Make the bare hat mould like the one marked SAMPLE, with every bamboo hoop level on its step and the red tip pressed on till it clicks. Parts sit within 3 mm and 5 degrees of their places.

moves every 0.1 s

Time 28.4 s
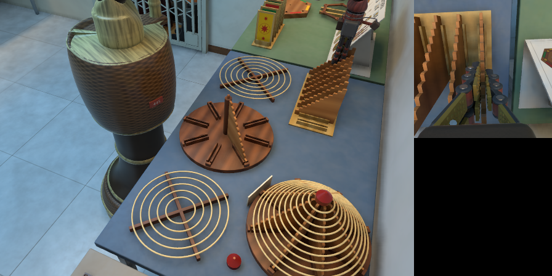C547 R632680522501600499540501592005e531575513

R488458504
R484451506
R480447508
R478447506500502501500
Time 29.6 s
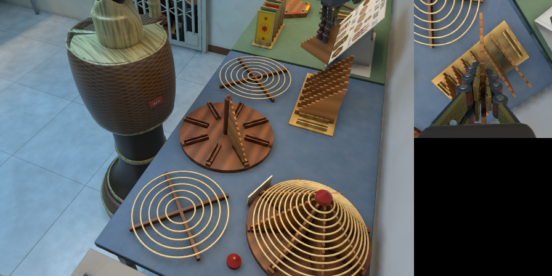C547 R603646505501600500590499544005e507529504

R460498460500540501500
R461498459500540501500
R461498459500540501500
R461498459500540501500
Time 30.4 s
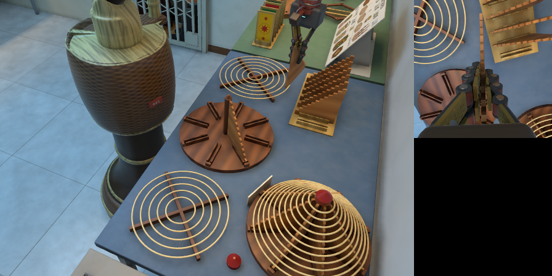C547 R571646471502600501575499434005e487514488

R461498460500540501500
R461498459500540501500
R460498459500540501500
R461498459500540502500
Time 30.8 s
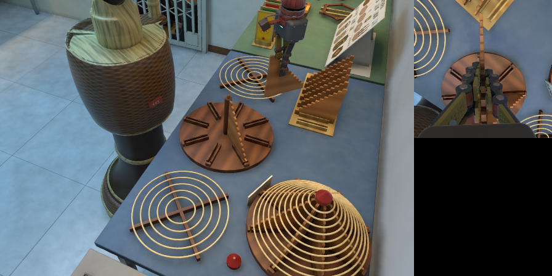C547 R555647454502600501527501404005e478510482

R462498460500540501500
R464501463500537501500
R468506468500532501500
R475519476499524501500
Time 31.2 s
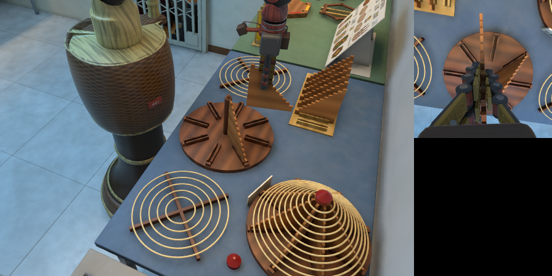C547 R541648439501600501474502403005e471508475

R482533484499516501500
R486543495499508501500
R489543501
R491536504
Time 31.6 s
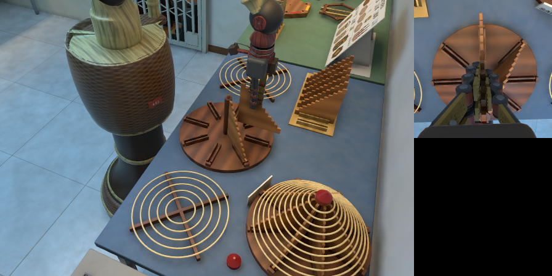C547 R535664435500600501460501409005e476514470

R493526503
R495513502500500499500
hold
R499498500
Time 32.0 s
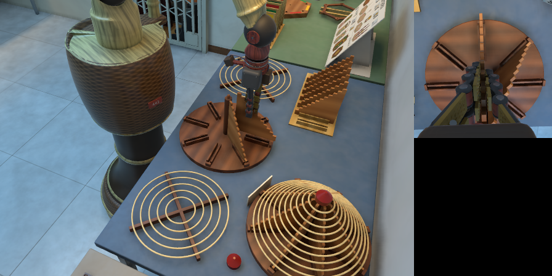C547 R533671436501600500460501409005e479517468

hold
hold
hold
R494501503
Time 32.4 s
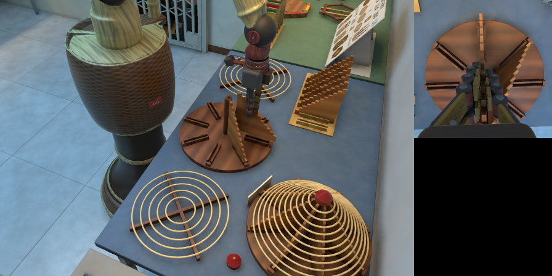C547 R533671435501600501460501408005e479518468

R489504506499499500500
R489507506
R493509504
R496511502500500501500
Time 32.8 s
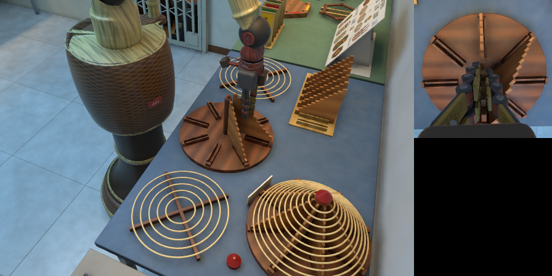C547 R530675438501600500461500408005e479518468

R498511500
R499510499
R499509500
R498505500
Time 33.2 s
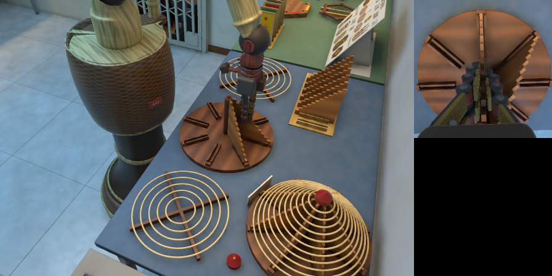C547 R530680438500600500461500408005e482521467

hold
hold
R499500500500500500518
hold
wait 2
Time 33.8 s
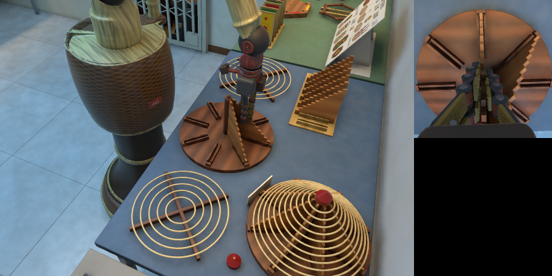C547 R530680438500600500461500408005e482522467

hold
hold
hold
hold
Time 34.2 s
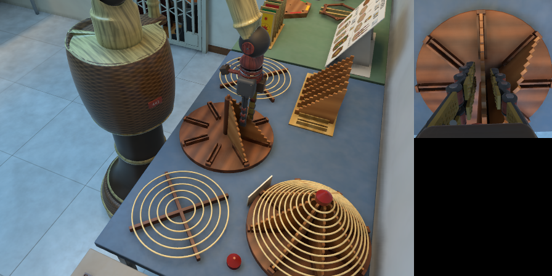C547 R530680438500600500461500408024e482522467

hold
hold
hold
R499487500
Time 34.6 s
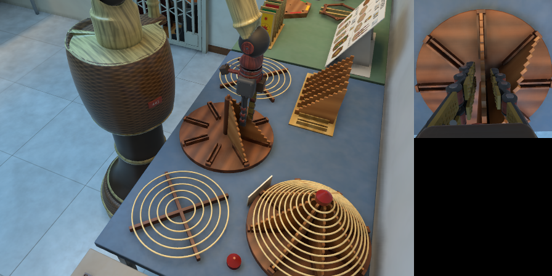C547 R530680438500600500461500408024e482522467

R499475500
R499463500
R499460501
R507467503
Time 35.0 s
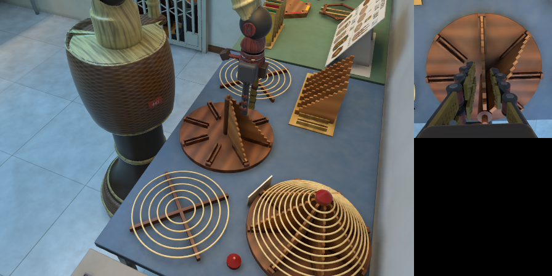C547 R530666438500600499461500408024e475514471

R516481506
R531492510
R543497513500500500500
R550498516
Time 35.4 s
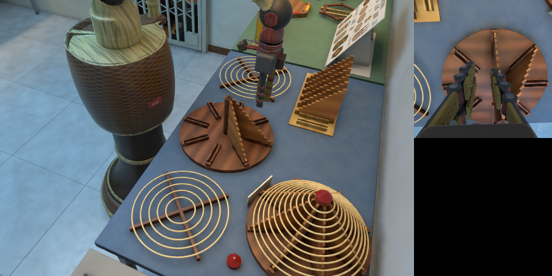C547 R545663442500600499460499408024e480515473

R551498518
R551498518
R552498517
R552498517
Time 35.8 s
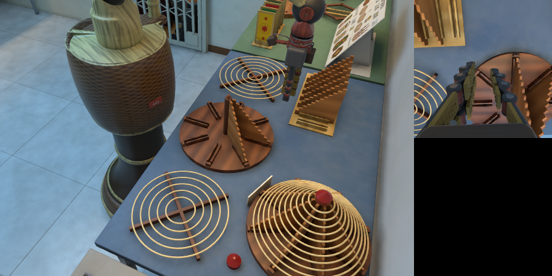C547 R567663449499600499460499408024e492522476

R553498517
R552498517
R552498517
R551498517
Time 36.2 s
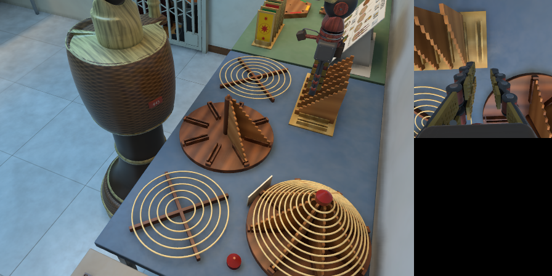C547 R590663456499600499460499408024e504532480

R548498516
R538498513
R526498509500500498500
R512497505
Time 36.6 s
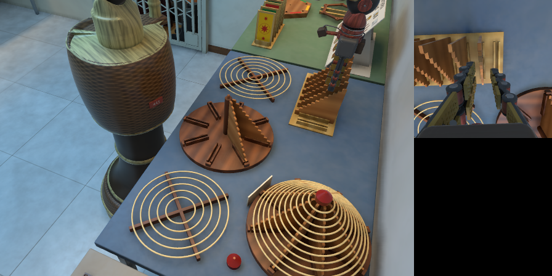C547 R605663461500600499460499408024e513542482

Re509505498
R498497500
hold
R499500500
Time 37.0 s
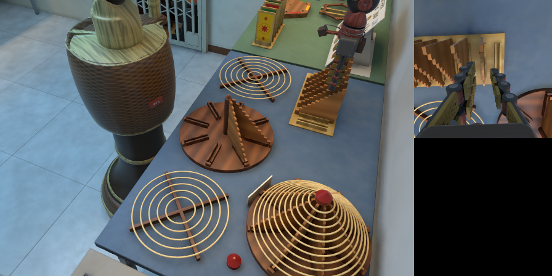C547 R605663461501600499460499408024e514542482

R498506501
R496513501501501500500
R496521501
R497525500
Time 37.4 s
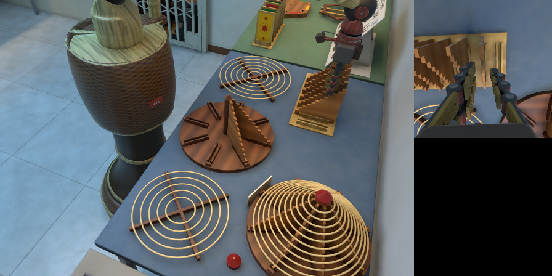C547 R604670462500600500459500409024e515544482

R498528501
R498527500
R498523500
R498517500
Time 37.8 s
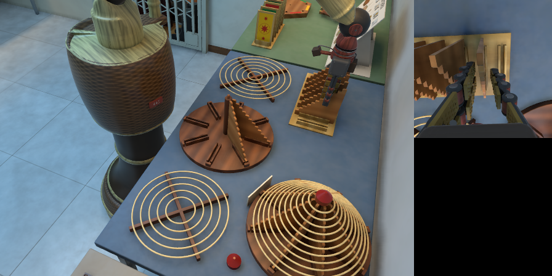C547 R604682462500600500459500409024e518551481

R498509500
hold
hold
R498498500500500500476
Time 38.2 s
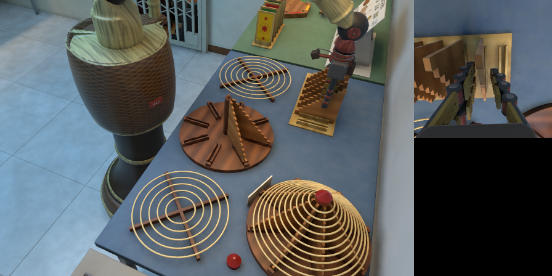C547 R604683462500600500459500409024e519553481

hold
hold
hold
hold
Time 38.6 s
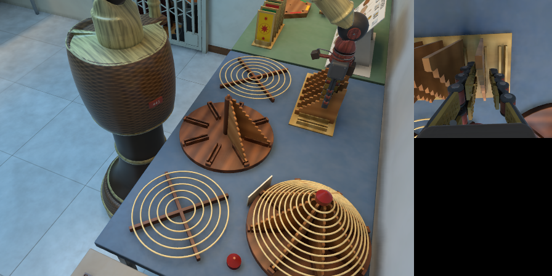C547 R604683462500600500459500409018e519553481

hold
hold
hold
hold
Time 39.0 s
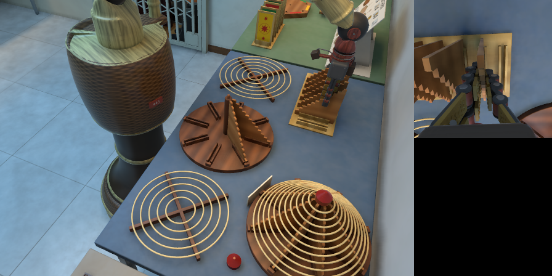C547 R604683462500600500459500409006e519553481

hold
hold
hold
R498487500
R497476500500499499500
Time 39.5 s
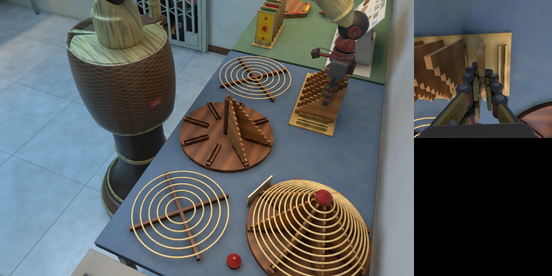C547 R604681462500600500460500409005e519552481

R495466499500498499500
R491463498500497500500
R487457495500495501500
R482452492500492501500
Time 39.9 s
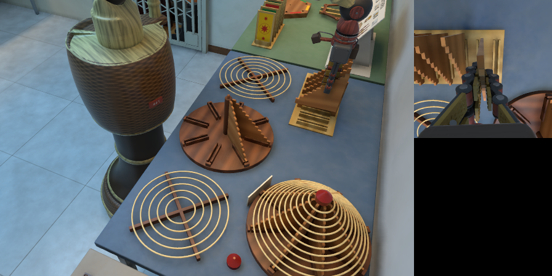C547 R600665460501600500465500406005e513541481

R476449490500490500500
R471449488500488500500
R466453485500486501500
R461459482500483502500
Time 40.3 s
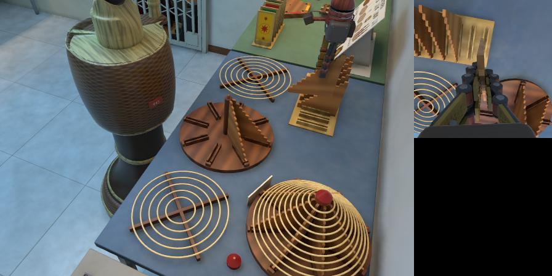C547 R588646455501600500483500402005e501525481

R455469480500480502500
R450479478500478501500
R447488477500477501500
R446494476500477501500
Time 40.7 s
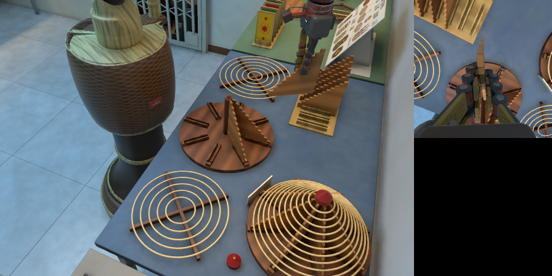C547 R568639446501600500514500401005e486514479

R446498476499476501500
R446499475499476501500
R445499476500476501500
R446498475500476501500
